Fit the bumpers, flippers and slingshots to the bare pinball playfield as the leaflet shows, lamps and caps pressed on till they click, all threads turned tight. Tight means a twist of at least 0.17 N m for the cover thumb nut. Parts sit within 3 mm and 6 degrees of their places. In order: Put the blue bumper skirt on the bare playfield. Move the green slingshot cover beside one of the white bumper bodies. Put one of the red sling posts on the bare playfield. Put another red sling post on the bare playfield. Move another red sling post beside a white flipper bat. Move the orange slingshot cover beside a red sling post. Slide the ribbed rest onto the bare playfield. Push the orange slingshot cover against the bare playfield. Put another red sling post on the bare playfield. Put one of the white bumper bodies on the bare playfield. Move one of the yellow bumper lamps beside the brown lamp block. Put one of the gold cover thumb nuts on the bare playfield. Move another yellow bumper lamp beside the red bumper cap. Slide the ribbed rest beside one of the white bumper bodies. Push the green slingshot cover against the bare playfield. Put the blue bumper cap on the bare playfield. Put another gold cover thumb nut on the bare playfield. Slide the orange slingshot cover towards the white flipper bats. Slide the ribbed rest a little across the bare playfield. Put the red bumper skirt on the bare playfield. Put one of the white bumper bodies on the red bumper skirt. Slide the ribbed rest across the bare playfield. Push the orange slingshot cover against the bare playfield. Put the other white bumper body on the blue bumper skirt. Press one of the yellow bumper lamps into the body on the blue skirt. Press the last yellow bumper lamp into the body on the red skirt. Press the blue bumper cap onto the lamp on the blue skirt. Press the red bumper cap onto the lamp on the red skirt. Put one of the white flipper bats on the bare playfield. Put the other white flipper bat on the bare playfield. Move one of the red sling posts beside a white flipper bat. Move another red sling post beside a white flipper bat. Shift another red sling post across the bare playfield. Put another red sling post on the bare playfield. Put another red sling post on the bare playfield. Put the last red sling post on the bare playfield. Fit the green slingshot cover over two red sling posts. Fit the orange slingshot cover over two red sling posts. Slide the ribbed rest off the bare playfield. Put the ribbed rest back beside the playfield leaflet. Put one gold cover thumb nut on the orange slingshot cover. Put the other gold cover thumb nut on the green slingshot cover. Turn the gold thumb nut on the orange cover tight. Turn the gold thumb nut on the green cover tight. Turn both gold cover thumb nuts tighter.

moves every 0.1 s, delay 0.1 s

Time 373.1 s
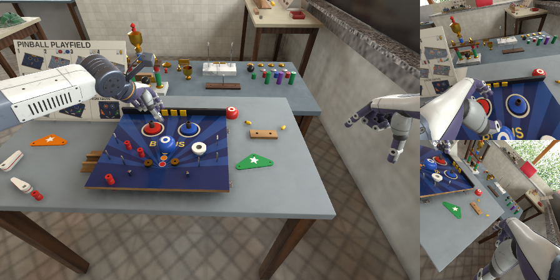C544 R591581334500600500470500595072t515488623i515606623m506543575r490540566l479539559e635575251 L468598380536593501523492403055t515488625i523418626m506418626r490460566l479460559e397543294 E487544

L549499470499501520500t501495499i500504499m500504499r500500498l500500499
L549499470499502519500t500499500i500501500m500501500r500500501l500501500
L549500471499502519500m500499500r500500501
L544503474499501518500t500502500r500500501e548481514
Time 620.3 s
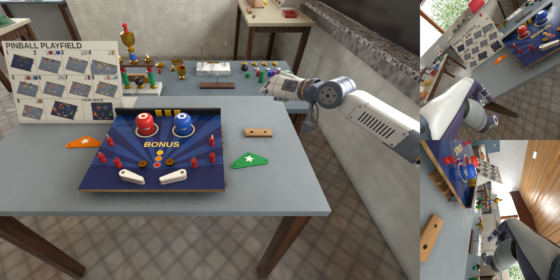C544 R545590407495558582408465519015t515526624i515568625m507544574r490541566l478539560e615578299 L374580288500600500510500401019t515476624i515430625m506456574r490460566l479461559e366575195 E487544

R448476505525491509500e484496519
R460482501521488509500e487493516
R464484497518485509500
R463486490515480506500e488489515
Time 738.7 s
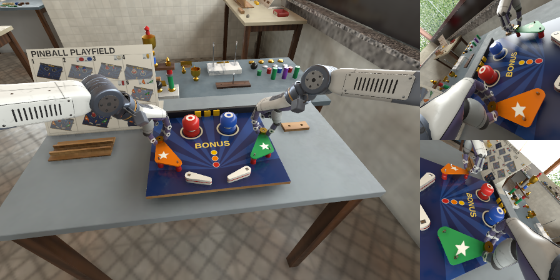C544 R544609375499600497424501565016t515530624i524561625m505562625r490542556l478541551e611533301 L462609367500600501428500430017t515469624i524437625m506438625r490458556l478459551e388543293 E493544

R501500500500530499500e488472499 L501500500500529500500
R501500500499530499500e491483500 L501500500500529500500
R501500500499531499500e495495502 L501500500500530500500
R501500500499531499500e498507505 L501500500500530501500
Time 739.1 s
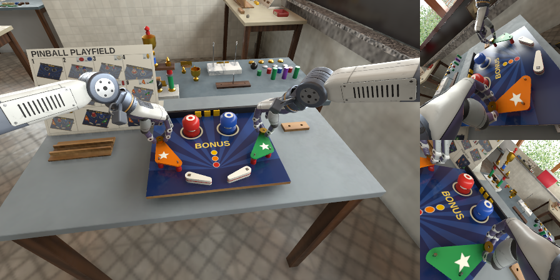C544 R544609375499600497460502592016t515530624i524561625m505562625r490543556l478541551e608525301 L462609367501600501406501467017t515469624i524437625m506438625r490458556l478459551e391552296 E493544

R501500500500537499500e499516508 L501500500500535501500
R501500500500546498500e493521514 L501500500500544501500
R501500500499554498500 L501500499500552501500t500480493r499499500
R501500500499558499500 L501501499500555501500
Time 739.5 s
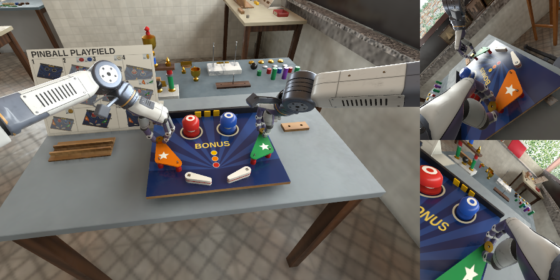C544 R544609375499600498517503599016t516530624i524561625m506562625r490543556l478541551e605532306 L462609367501600501402500522017t516469624i524437625m506438625r490458556l478459551e402557304 E493544

R501500500499558499500 L501500499499556501500e566498527
R501500499499558498500m500492497e452498526 L501500499499556502500
R501500499499546498500 L501499499499545502500
R501499499500525498500t501516495i498491497m500494498 L501500499499525501500
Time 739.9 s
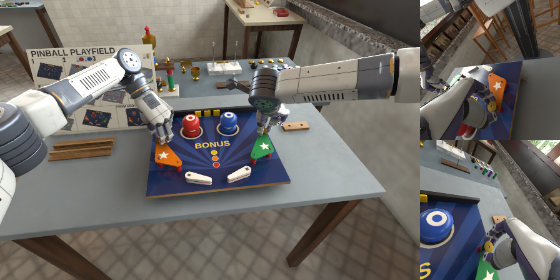C544 R544609375498600498575503566016t516530624i524561625m506562625r490543556l478541551e589531315 L462609367501600501435500576017t515469624i524437625m506438625r490457556l478459551e427556312 E493544

R501499499500508499500t501518494i498490496m500492497
Rt501520493
L500499499500500502500
hold
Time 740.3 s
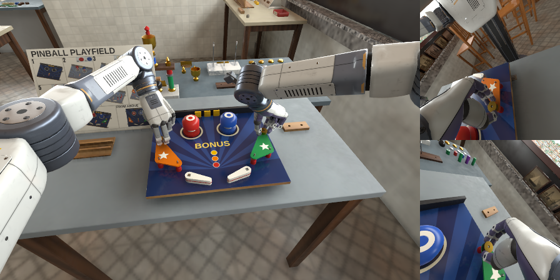C544 R544609375499600498584501555016t516530624i524561625m506562625r490543556l478541551e587532316 L462609367501600500445501584017t515469624i524437625m506438625r490457556l478459551e431556313 E493544

hold
hold
hold
L500500498
Lt500481494
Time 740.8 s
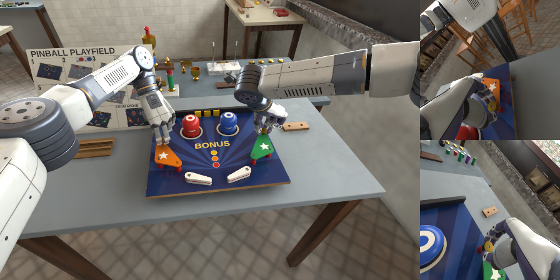C544 R544609375499600498584502555016t516530624i524561625m506562625r490543556l478541551e587532316 L462609367500600500445500584017t515469624i524437625m506438625r490457556l478459551e431556313 E493544

L500499498
hold
hold
Rt500515496i498492498m500494498 Lt501484495i499506498m500506497
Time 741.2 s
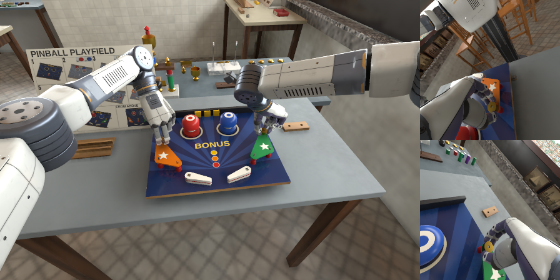C544 R544609375500600498584501555018t516529625i524562625m506562625r490543556l478541551e587532316 L462609366500600500445500584019t513471625i524437625m506437625r490457556l478459551e430556313 E493544

Rt500505499i499497499m500498499 Lt500495499i500502499m500502499
Rt500499500i500501500m500501500 Lt500501500i500499500m500499500
Rt500497500i500503500m500503500 Lt500503500i500497500m500497500
Rt500496500i500505500m500505500 Lt500504500i500495500m500495500
Rt499494499i500508500m500507500r500500503l500499502 Lt501506500i500493501m500492500r500501502l500500503
Rr500499504l500498505 Lm500494500r500502506l500501503
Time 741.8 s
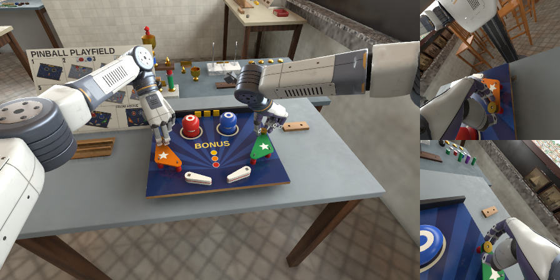C544 R545609375499600498583502555027t515525624i524567625m506567625r490542557l478541552e587532316 L462608366500600500445500584028t514475625i524432625m506432625r490458557l478459552e430556313 E493544

Rt500498500r500498507l500499504 Lt501502500i500497500r500501504l501502506
Ri499501500r500499504 Ll500501503
Rr500500503l501500502 Lr500500502l500500503
Rr500500502 Ll500500502
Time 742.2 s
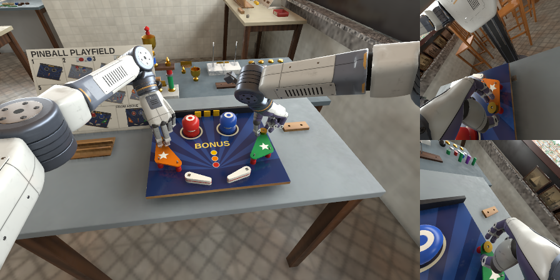C544 R544609375499600498583502555033t515522624i524571625m506570625r490541563l478540557e587531316 L462608366500600500445500584033t514477625i524429625m506429625r490459562l478460557e430556313 E493544

Rr500500502l500500502 Lr500500502
R500500500500497500500r500500502l500500502 L500500500500497500500r500500502
R500500500500479501500r500500502 L500501500500480500500r500500502l501500501
R500500500500458501500e534498483 L500501500500460500500r500500502
R501500499500445502500r500499501 L499500500500447500500
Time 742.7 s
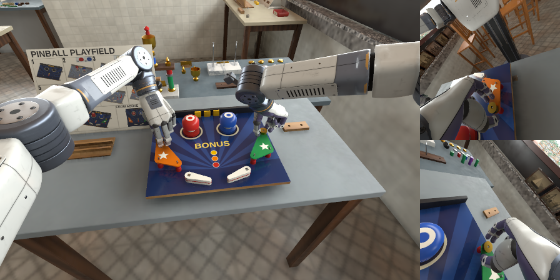C544 R544609375499600498573502569033t515522624i523571625m506570625r490541566l478540559e593531313 L462609366500600500433500574033t514477625i524429625m506429625r490459564l478460559e420557311 E493544

R500500499501443502500l500499501e544503474 L500498499500445499500r500501501l500501501e433499474
R500500499501443502500 L500499500501445499500
R500500500501445502500 L500499500501448499500
R501500500501450502500e526509481 L500499500501452498500e460489474
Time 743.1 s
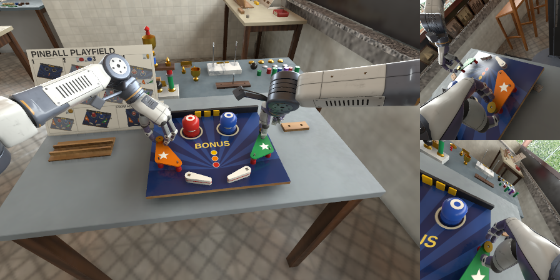C544 R544609375500600497496503600033t515522624i523571625m506570625r490540566l478539560e608533304 L462609367499600500400499502033t514477625i524429625m506429625r490460566l478461560e398556301 E493544

R501500501501457502500 L500499500500458498500
R500499500501461502500l501500500 L500499500500462499500e481477484
R500499501501463502500e511520495 L500500500500464499500
R501500501501464501500e509528498 L500500500501465500500
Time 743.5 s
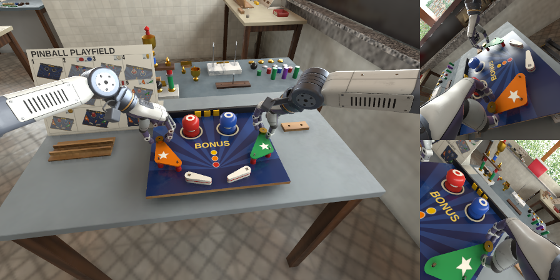C544 R544609375499600497444502583033t515522624i523571625m506570625r490540566l479539560e614537300 L462608367500600500413500450033t514477625i524429625m506429625r490460566l478461560e389547295 E493544

R501500501501464501500 L500500500501466500500
R500501500500463501500 L500500500500466500500
R500500500500463501500 L500499500500465499500e505480500
R499500500500463501500 L501500500500465499500e506491503
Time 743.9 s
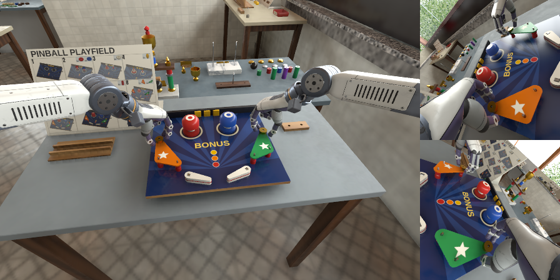C544 R544609375499600497412501547033t515522624i523571625m506570625r490540566l479539560e613547302 L462608367500600500444500417033t514477625i524429625m506429625r490460566l478461560e389537293 E493544

R500500500501459501500 L501500500500461500500
R500501501501453501500 L500500500500455500500
R500501501501449501500e461511530 L500499501500450500500
R500501501500445501500 L500500501500447500500
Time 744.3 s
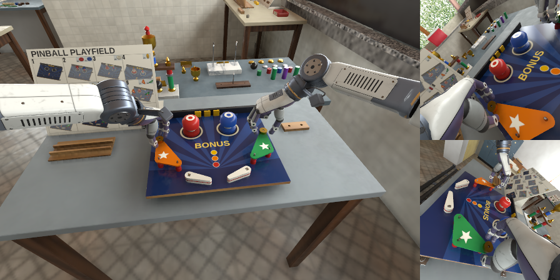C544 R545609375499600498401499489033t515523624i523571625m506570625r490540566l479539560e603553311 L462609366500600500499500400033t514477625i524429625m506429625r490460566l478461560e395536297 E493544

R499500500500443501500 L500500501500446500500e539497524
R499501500500442501500 L500500501500445500500
R500500500501448500500 L500500500500449500500
R500499500500458500500 L501501499499459501500e535504516
